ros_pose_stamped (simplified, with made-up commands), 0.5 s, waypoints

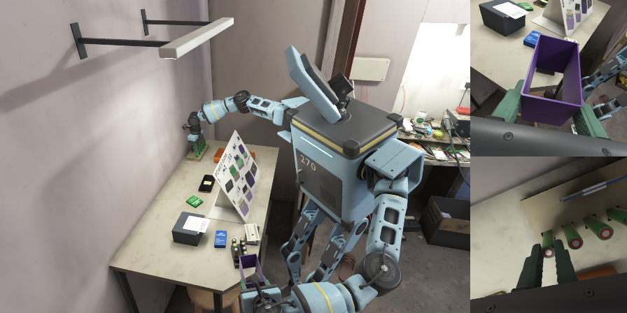R 336 -746 72, 1 0 -100, -77 -64 -1, 17. L 530 207 143, -27 -82 -50, -95 32 -1, 59. Base. Camera 833 641 973, -40 -73 -55, -87 49 -1
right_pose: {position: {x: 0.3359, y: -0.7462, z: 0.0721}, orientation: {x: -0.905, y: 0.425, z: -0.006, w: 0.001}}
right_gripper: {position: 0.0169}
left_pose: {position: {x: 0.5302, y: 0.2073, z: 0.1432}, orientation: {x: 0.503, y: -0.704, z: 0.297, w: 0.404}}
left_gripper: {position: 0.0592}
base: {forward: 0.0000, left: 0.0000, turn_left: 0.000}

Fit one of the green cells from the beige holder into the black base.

right_pose: {position: {x: 0.3359, y: -0.7464, z: 0.1112}, orientation: {x: -0.905, y: 0.425, z: -0.006, w: 0.002}}
right_gripper: {position: 0.0089}
left_pose: {position: {x: 0.5303, y: 0.2074, z: 0.1434}, orientation: {x: 0.503, y: -0.704, z: 0.298, w: 0.404}}
left_gripper: {position: 0.0500}
